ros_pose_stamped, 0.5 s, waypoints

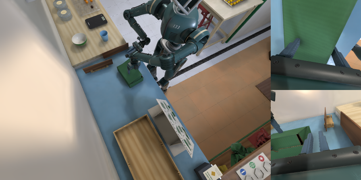R 378 -178 113, 99 0 -12, 0 -100 0, 17. L 452 5 97, 10 0 -100, -100 1 -10, 87. Base. Camera 770 525 1129, -20 -31 -93, -83 55 0
right_pose: {position: {x: 0.3781, y: -0.1778, z: 0.1134}, orientation: {x: -0.747, y: 0.000, z: -0.665, w: 0.001}}
right_gripper: {position: 0.0171}
left_pose: {position: {x: 0.4518, y: 0.0045, z: 0.0974}, orientation: {x: -0.705, y: 0.708, z: -0.033, w: 0.036}}
left_gripper: {position: 0.0871}
base: {forward: 0.0000, left: 0.0000, turn_left: 0.000}

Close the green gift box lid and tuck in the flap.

right_pose: {position: {x: 0.3786, y: -0.1779, z: 0.1131}, orientation: {x: -0.747, y: 0.000, z: -0.664, w: 0.001}}
left_pose: {position: {x: 0.4496, y: 0.0057, z: 0.0902}, orientation: {x: -0.704, y: 0.708, z: -0.036, w: 0.037}}
left_gripper: {position: 0.0790}
base: {forward: 0.0001, left: 0.0000, turn_left: 0.000}
